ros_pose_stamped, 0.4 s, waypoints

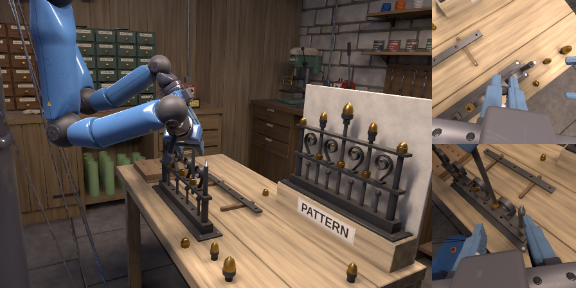R 413 -297 301, 48 60 -64, 78 -63 0, 54. L 477 -176 350, 40 -40 -83, -70 -71 0, 11. Base. Camera 28 -1182 573, 45 85 -25, 89 -46 3
right_pose: {position: {x: 0.4132, y: -0.2973, z: 0.3011}, orientation: {x: -0.818, y: -0.389, z: -0.383, w: 0.182}}
right_gripper: {position: 0.0538}
left_pose: {position: {x: 0.4769, y: -0.1764, z: 0.3500}, orientation: {x: 0.883, y: -0.365, z: 0.274, w: 0.111}}
left_gripper: {position: 0.0111}
base: {forward: 0.0000, left: 0.0000, turn_left: 0.000}

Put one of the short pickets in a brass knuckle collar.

right_pose: {position: {x: 0.4130, y: -0.2970, z: 0.3013}, orientation: {x: -0.818, y: -0.389, z: -0.383, w: 0.182}}
left_pose: {position: {x: 0.4768, y: -0.1761, z: 0.2935}, orientation: {x: 0.883, y: -0.365, z: 0.273, w: 0.110}}
left_gripper: {position: 0.0000}
base: {forward: 0.0001, left: -0.0001, turn_left: 0.000}
